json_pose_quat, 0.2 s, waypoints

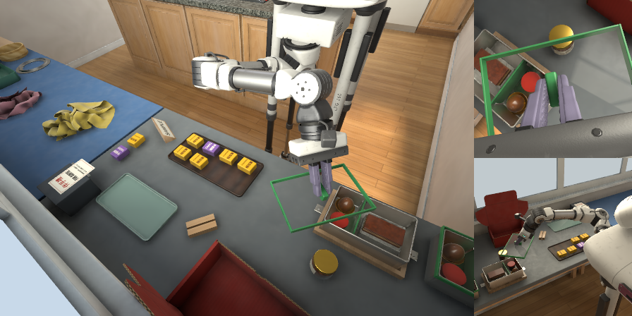R 699 271 1016, 38 42 -82, 75 -66 0, 13. Base. Camera 1029 302 1470, -51 -41 -75, -56 82 -7
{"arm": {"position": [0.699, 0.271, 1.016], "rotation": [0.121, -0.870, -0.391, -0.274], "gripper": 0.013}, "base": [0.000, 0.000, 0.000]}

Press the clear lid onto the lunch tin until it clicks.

{"arm": {"position": [0.686, 0.297, 1.021], "rotation": [0.097, -0.900, -0.318, -0.283], "gripper": 0.000}, "base": [-0.001, 0.000, 0.000]}
